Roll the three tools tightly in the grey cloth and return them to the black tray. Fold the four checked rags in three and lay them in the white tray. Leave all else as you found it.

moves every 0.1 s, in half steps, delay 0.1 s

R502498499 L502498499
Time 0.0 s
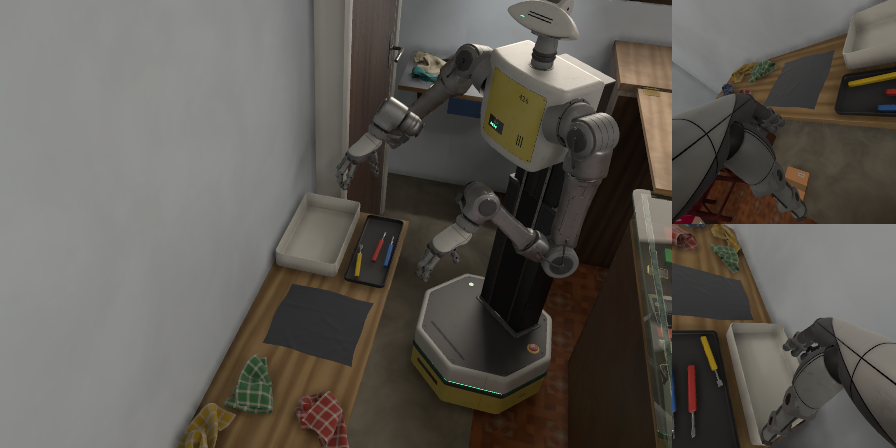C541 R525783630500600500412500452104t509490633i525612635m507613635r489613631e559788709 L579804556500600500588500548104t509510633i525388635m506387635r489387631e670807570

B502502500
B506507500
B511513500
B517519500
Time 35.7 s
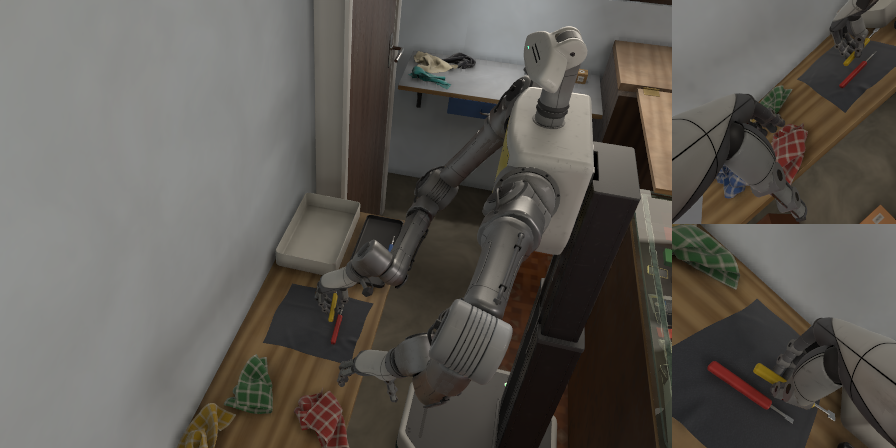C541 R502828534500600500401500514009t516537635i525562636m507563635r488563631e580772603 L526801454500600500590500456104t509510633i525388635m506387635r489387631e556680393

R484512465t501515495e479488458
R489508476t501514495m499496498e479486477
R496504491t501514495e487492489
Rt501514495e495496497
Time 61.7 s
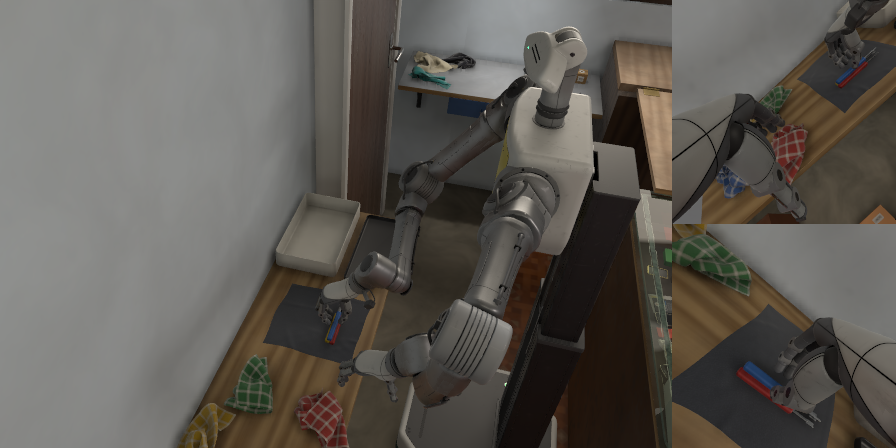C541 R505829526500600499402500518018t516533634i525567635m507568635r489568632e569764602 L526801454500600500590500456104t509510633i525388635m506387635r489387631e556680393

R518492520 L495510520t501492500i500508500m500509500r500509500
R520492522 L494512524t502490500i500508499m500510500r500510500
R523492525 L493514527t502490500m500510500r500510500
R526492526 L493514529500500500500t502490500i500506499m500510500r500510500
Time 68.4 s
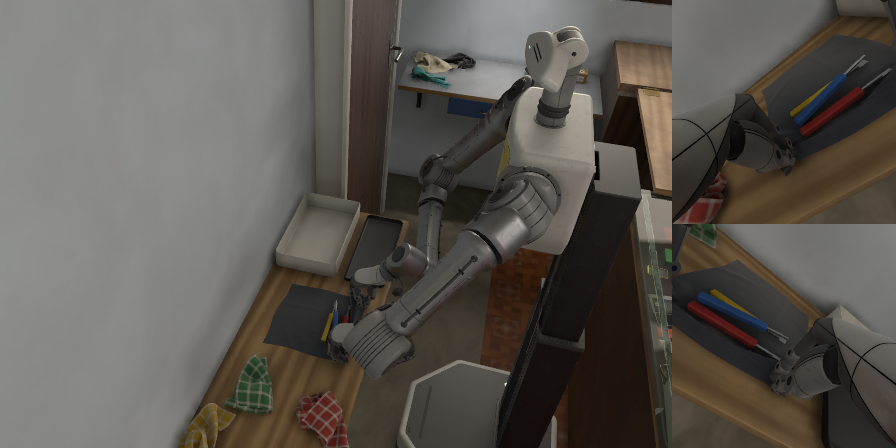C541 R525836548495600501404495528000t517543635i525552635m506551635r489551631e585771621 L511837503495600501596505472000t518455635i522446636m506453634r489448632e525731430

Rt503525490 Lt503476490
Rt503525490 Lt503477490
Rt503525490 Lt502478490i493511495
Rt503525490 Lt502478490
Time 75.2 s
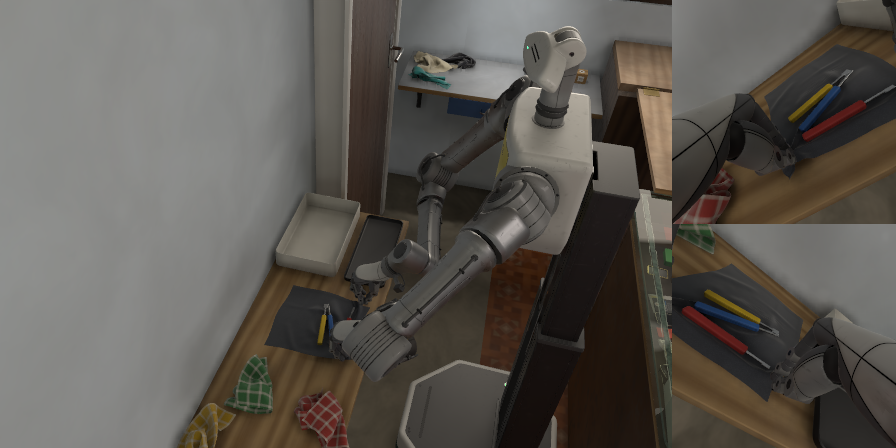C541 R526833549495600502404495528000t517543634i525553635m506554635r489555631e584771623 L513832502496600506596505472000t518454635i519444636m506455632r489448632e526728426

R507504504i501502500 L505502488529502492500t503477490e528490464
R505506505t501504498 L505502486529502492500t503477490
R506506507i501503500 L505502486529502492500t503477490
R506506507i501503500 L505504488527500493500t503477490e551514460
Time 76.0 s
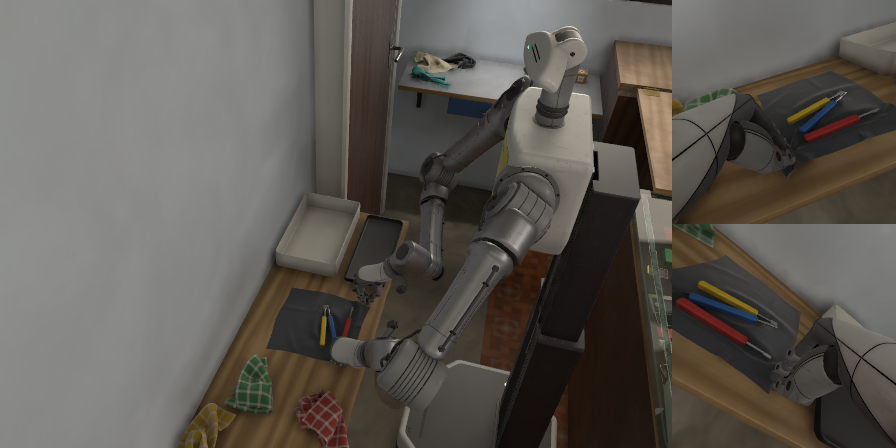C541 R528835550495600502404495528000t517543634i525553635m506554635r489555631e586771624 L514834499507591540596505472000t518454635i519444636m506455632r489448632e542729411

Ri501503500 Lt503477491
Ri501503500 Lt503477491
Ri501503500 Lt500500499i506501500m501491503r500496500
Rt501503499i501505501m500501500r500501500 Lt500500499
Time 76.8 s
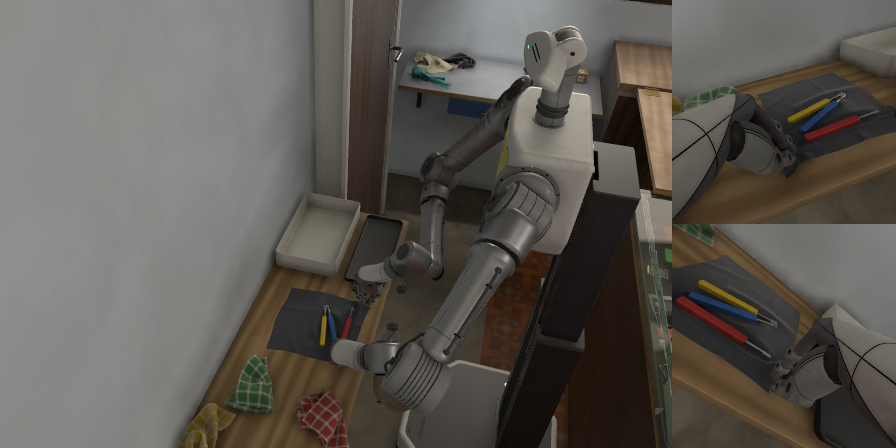C541 R528835550495600502404495528005t517539634i526559637m506561635r489561632e586771624 L514834499507591542596505472000t518453633i525443636m506451632r489445631e543729410

Rt499497500
Ri499501500
Rt500501500r500501500 Lm500495503
Li499504499
Rt500501500
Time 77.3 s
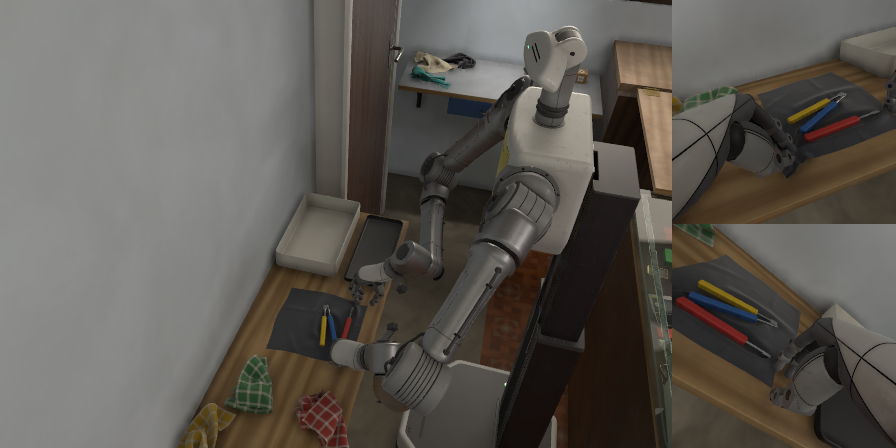C541 R528835550495600502404495528022t515531634i525570636m506569635r489569631e586771624 L514834499507591542596505472000t518452633i525442636m506450633r489445631e543729410

hold
Li500504499
Rt500501500i499499499
R502494501t499497500i499503499m500505500r500505500
R502486501t499493500i500507499m500508500r500509500 Lt500499499
R500480500t498490500i500510500m500511500r500511500 Lm499495502
R500476500t498490500i500510500m500509500r500510500
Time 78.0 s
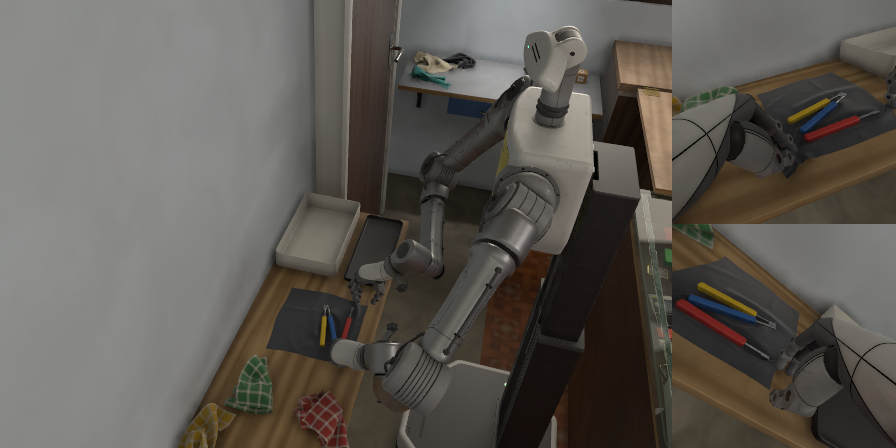C541 R528833550495600502404495528032t515527634i525574635m506575635r489576631e586771624 L514834499507591542596505472000t518452633i526443636m506450633r489445631e543729410

R500476500t499494500r500506500e488494501
R500480500e486494502 Lm500499501
R495486495
R487490491499496498500 Lm501500500
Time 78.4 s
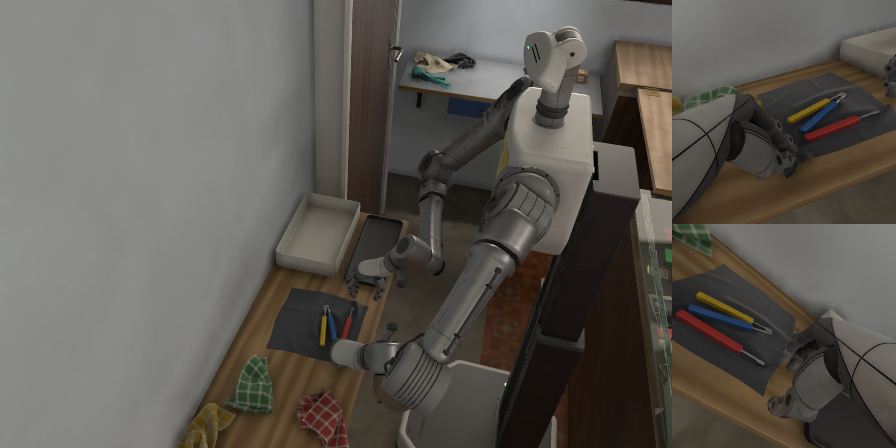C541 R528829550495600502404495528047t513519634i525583635m506582635r489583631e585770625 L514834499507591542596505472000t518454633i526443636m505445635r489445631e543729410

R479494485499492498500 Lm501501500
R469496475499488496500
R459494469499486496500 Li499503499
R454496467499486496500e458478476
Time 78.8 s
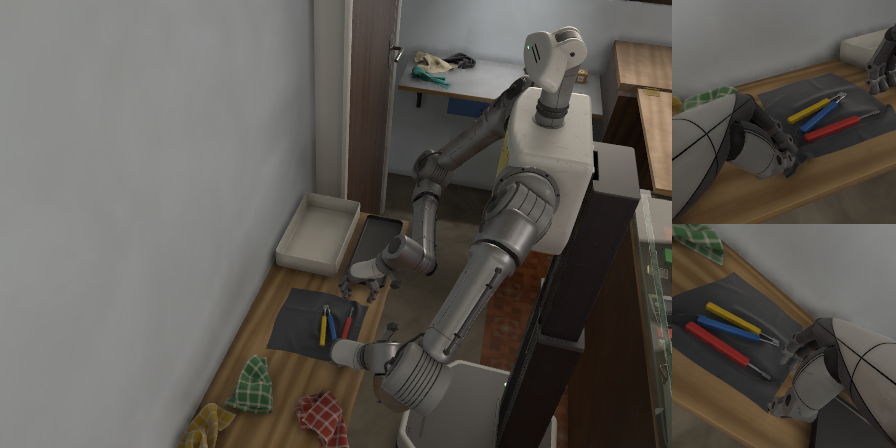C541 R520828544498600501402498520047t513519634i525583635m506582635r489583631e578767621 L514834499507591542596505472000t518454633i526444636m506446635r489445631e543729410

R454496467499486496500e458476474
R458496468498488499500e464480472
R461498471498492499500
R464500474498494501500
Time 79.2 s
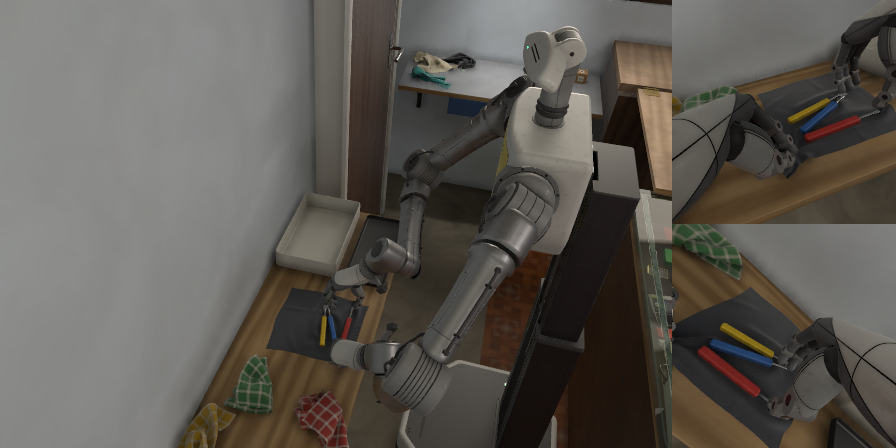C541 R511828538500600501401500512047t513519634i525583635m506582635r489583631e572764617 L514834499507591542596505472000t518454633i526444636m506446635r489445631e543729410

R464504474499494502500
R467510476
R472510479500498500500
R477508485500498500500
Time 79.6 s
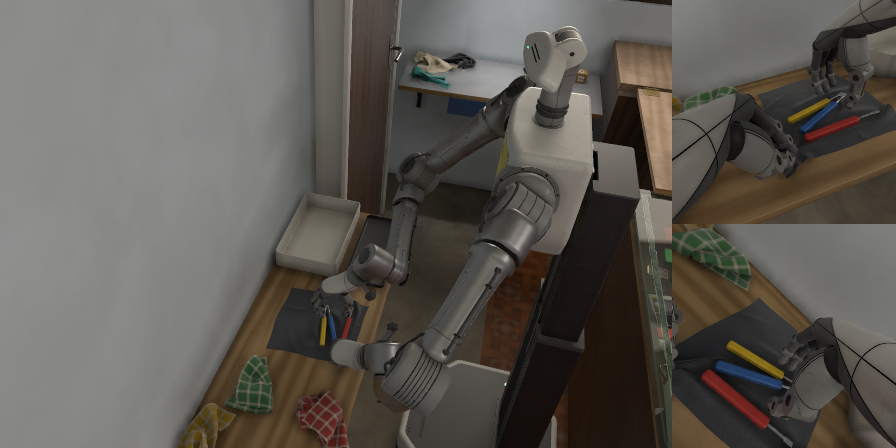C541 R503830532500600501400500509047t513519634i525583635m506582635r489583631e567762610 L514834499507591542596505472000t518454633i526444636m506446635r489445631e543729410

R487504491
hold
R502498501
hold
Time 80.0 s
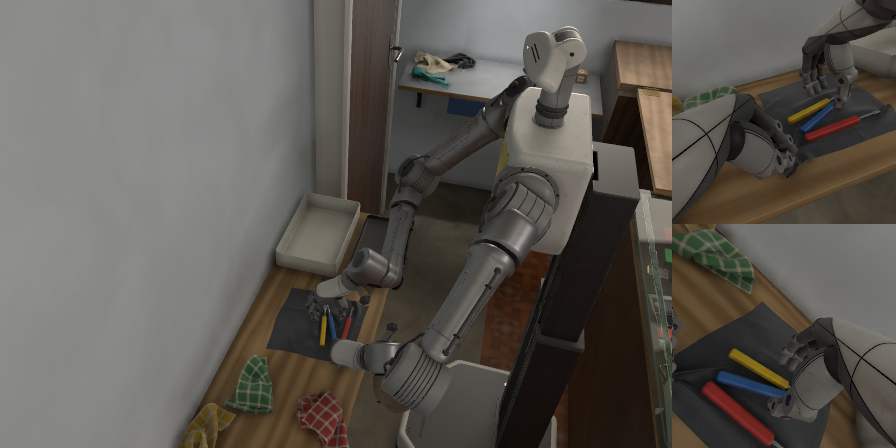C541 R500831530500600501400500508047t513519634i525583635m506582635r489583631e566761606 L514834499507591542596505472000t518454633i526444636m506446635r489445631e543729410

hold
R502502493498498501500
R501504487498496501500
R503504487501496502500
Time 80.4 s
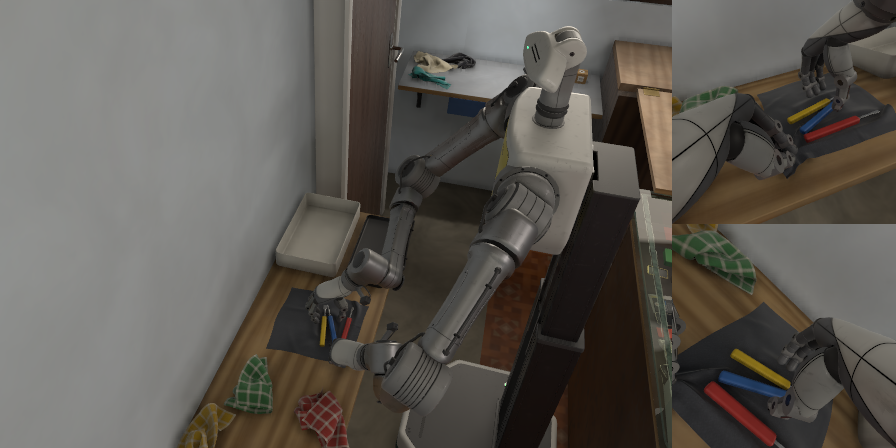C541 R500832529500600500400500507047t513519634i525583635m506582635r489583631e566762606 L514834499507591542596505472000t518454633i526444636m506446635r489445631e543729410

R503506489499496502500
R503508495
R502506501
R502506501
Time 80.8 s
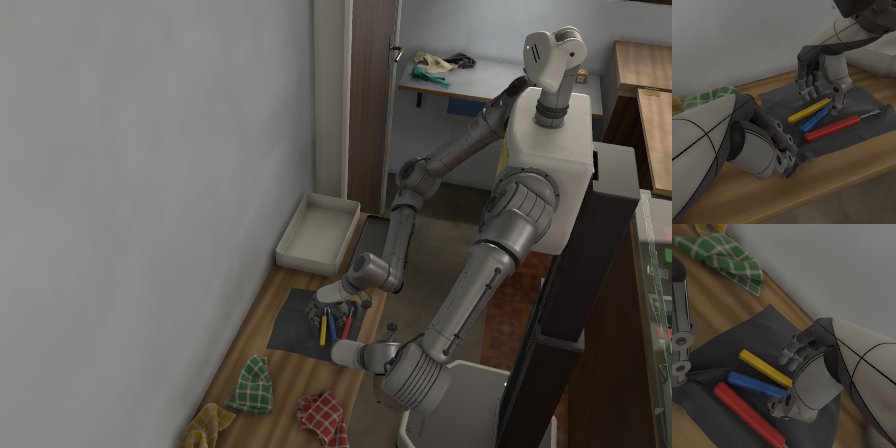C541 R500834527499600500400499505047t513519634i525583635m506582635r489583631e567762604 L514834499507591542596505472000t518454633i526444636m506446635r489445631e543729410

R502508499e494496493
R502506499e494496493
R502504501
hold
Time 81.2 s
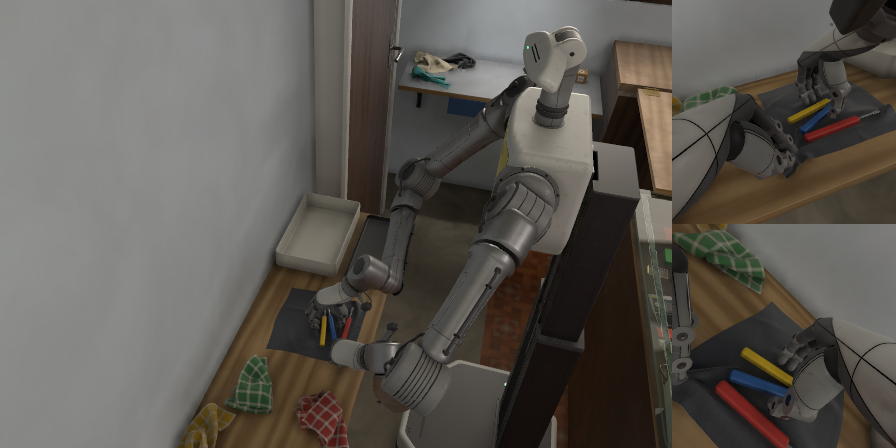C541 R500835527499600499400499504047t513519634i525583635m506582635r489583631e566762603 L514834499507591542596505472000t518454633i526444636m506446635r489445631e543729410

hold
hold
Rt501504500i500498500m500497500r500496500
Rt501507500i500494500m500494500r500493500
Rt502510500i500491500m500491500r500490500
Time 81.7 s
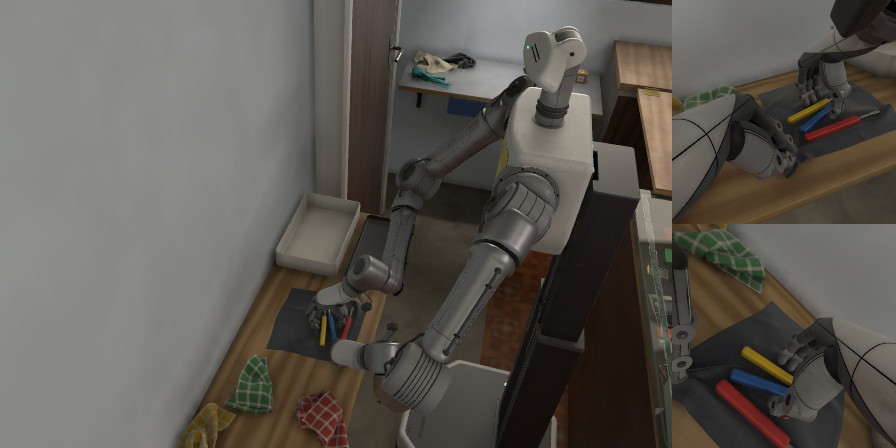C541 R500836527499600499400499505043t514521634i525582635m506580635r489581631e567762603 L514834499507591542596505472000t518454633i526444636m506446635r489445631e543729410

Rt501509500i500490500m500490500r500495500
Rt500501500i500500501m501500500r500496500
Rt500504499i500499500m500499500r500496500
Rt500505499i500498500m500499500r500496500
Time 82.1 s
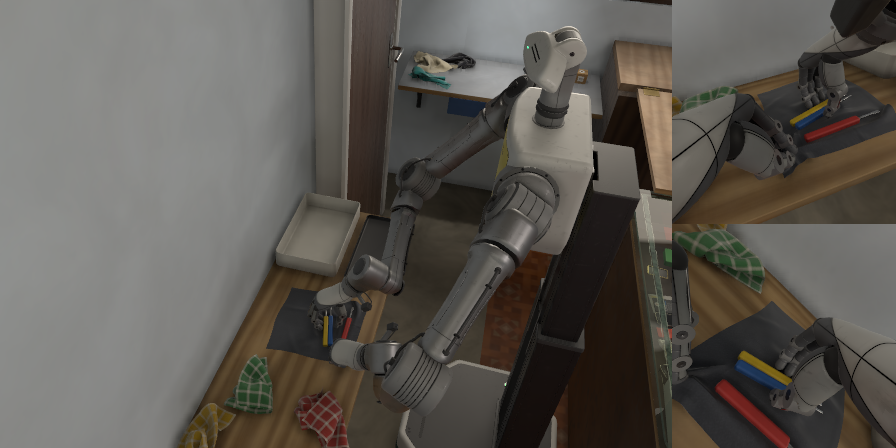C541 R500836527499600499400499505029t515529634i525574636m507574635r489573631e567762603 L514834499507591542596505472000t518454633i526444636m506446635r489445631e543729410

Rt500505499i500497499
Rt500503500r500497500
Rt500504499i500498499m500498499
Rt500504499i500498500r500499500 Lt501496499
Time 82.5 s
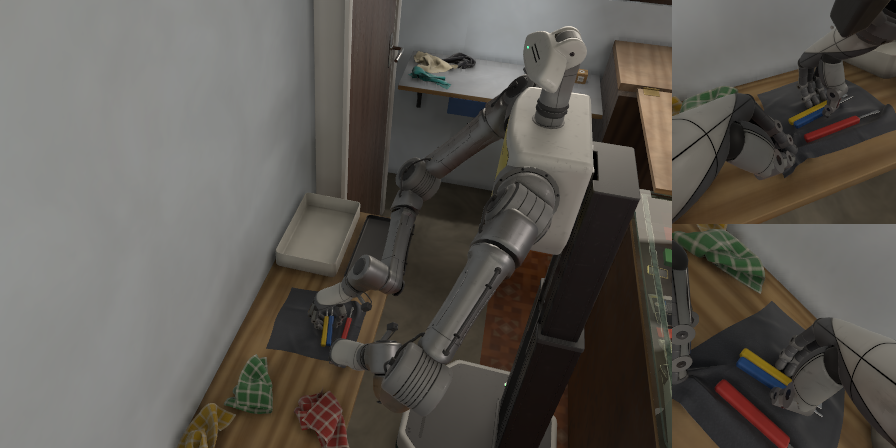C541 R500836527499600499400499505025t515531634i525573635m506572635r489570632e566762603 L514834499507591542596505472000t518454633i526444636m506446635r489445631e543729410

Rt500504499r500499499
Rt500504499
hold
Rt500504499r500501500 Lt501497499
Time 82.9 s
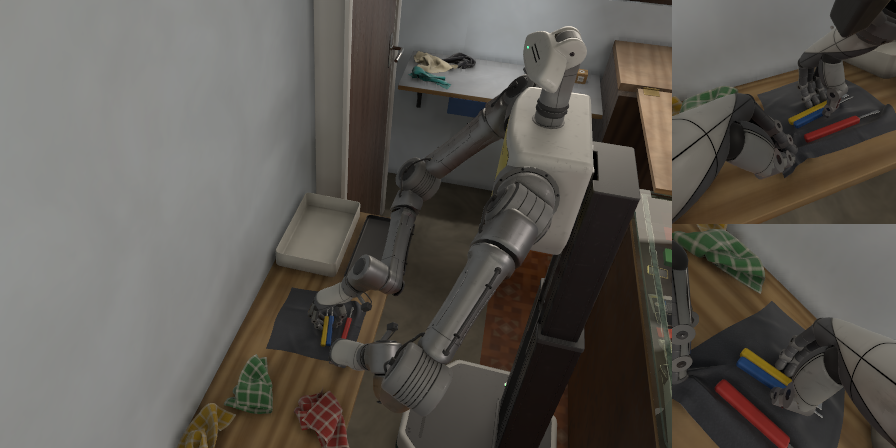C541 R500836527499600499400499505025t515531634i525572635m506572635r489569631e566762603 L514834499507591542596505472000t518454633i526444636m506446635r489445631e543729410

hold
Rt500504500
Rt500504500m500498500
Rt500504499i500498499
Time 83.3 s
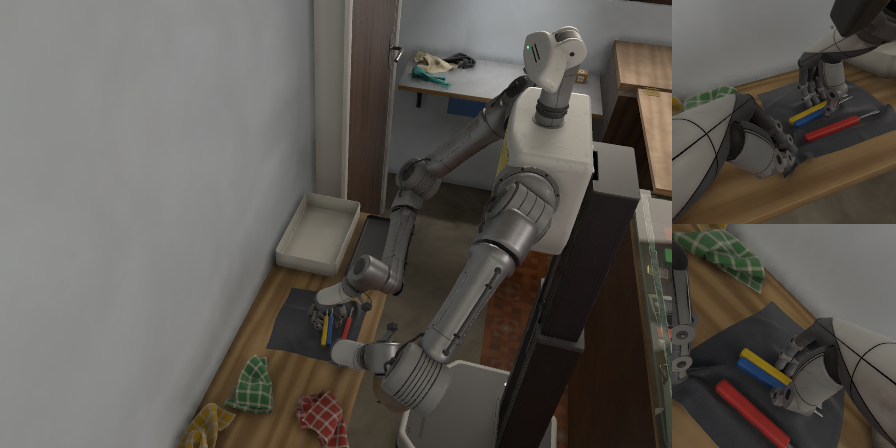C541 R500836527499600499400499505025t515531634i525573635m506572635r489570631e566762603 L514834499507591542596505472000t518454633i526444636m506446635r489445631e543729410

Rt500505499i500497500m500497500
Rt500505499
Rt500505499
Rt500505499i499497499
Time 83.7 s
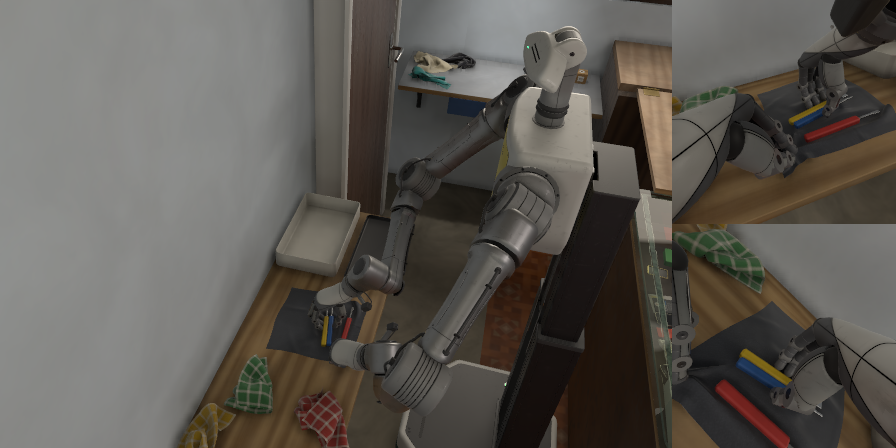C541 R500836527499600499400499505024t515531634i525572636m507572636r489570631e566762603 L514834499507591542596505472000t518454633i526444636m506446635r489445631e543729410

Rt500505499
Rt500505499
Rt500505499
Rt500506499
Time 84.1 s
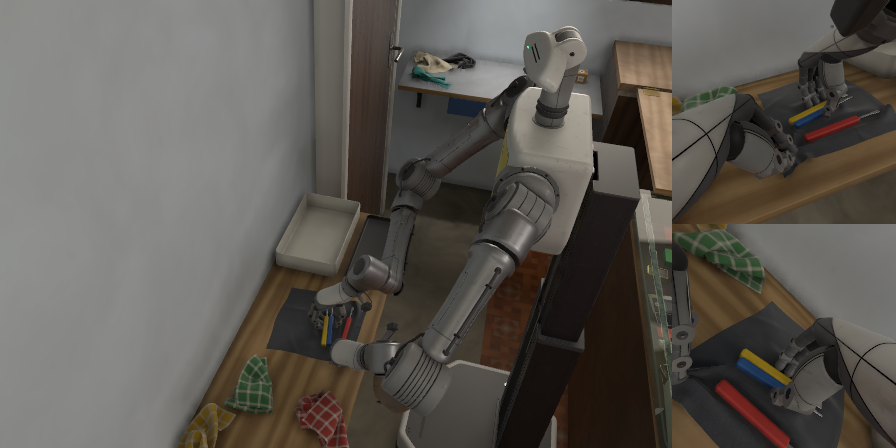C541 R500836527499600499400499505024t515531634i524572635m507572636r489570631e566762603 L514834499507591542596505472000t518454633i526444636m506446635r489445631e543729410

Rt500506499
Rt500506499
Rt500505498
R502500501500502500500t500505498
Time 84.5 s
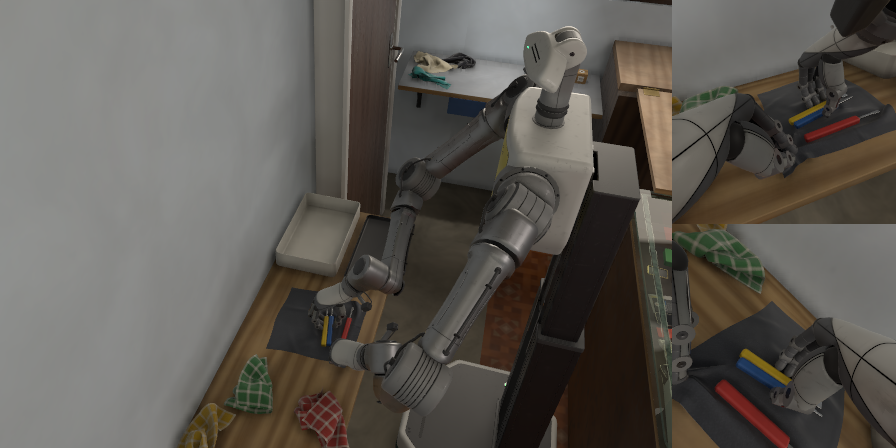C541 R500836527499600499400499505024t515531634i524572635m507572636r489570631e566762603 L514834499507591542596505472000t518454633i526444636m506446635r489445631e543729410

R504500501500506500500t500505499
R508498498500510500500t500506499i500498500
R508498498500512500500t500506499
R508500498500512500500t500506499
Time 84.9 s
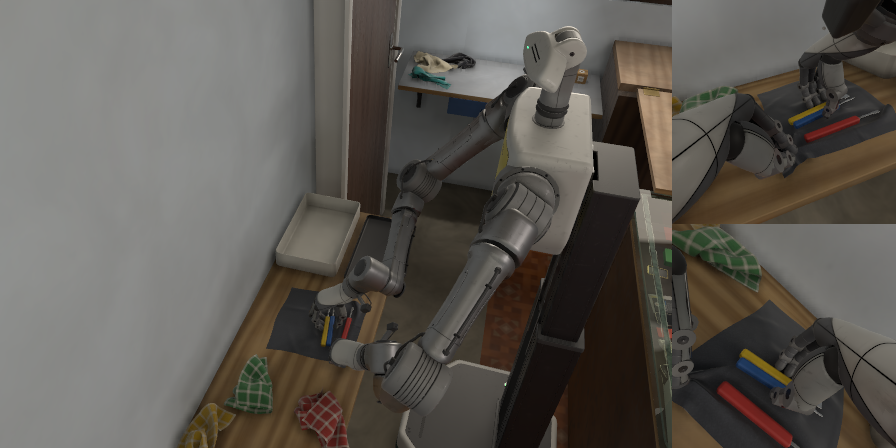C541 R501835527499600499400499510024t515531634i525572636m507572636r489570631e567763602 L514834499507591542596505472000t518454633i526444636m506446635r489445631e543729410

R510500497500512500500t500505499
R510498499500512500500t500505499i500497499
R508498498500512500500t500505499
R506500498502512499500t500505499
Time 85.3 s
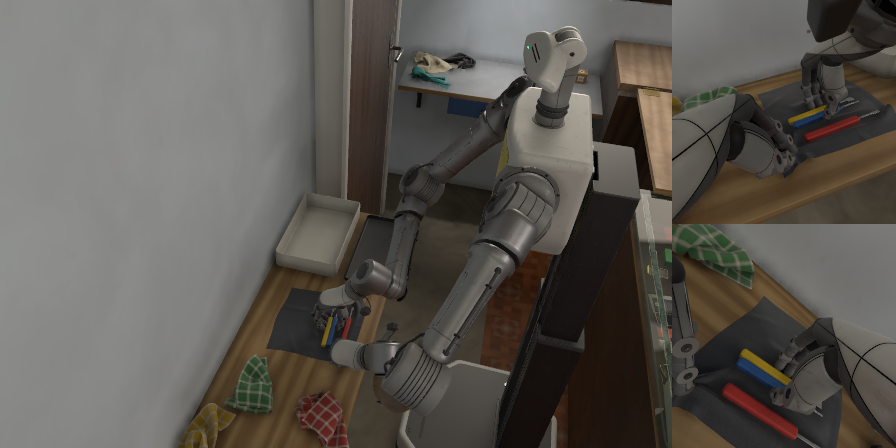C541 R503835526500600499402500519024t515531634i525572635m507572636r489570631e569765599 L514834499507591542596505472000t518454633i526444636m506446635r489445631e543729410

R506500500502510499500t500505499
R506498500500508500500t500506499i500498500
R506498498t500506499
R504500499501502502500t500505499
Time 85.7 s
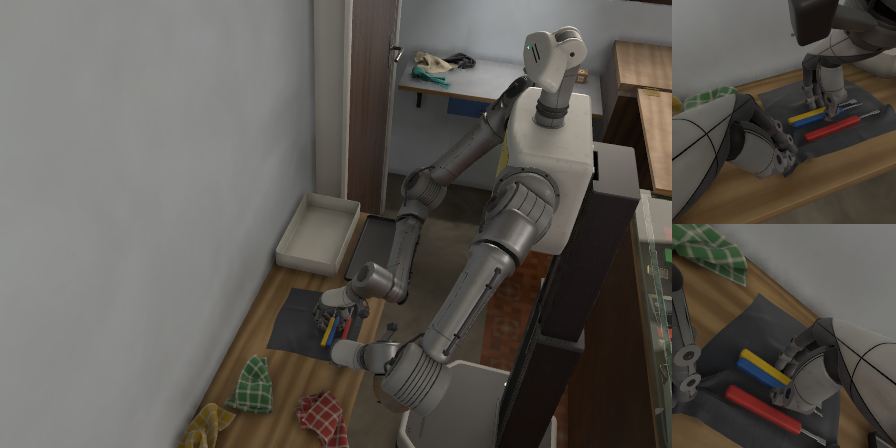C541 R503835526500600500403500526024t515531634i525572636m507572636r489570631e570766596 L514834499507591542596505472000t518454633i526444636m506446635r489445631e543729410

R502500501t500505498
Rt500505498
Rt500505499
Rt500504499m500498499
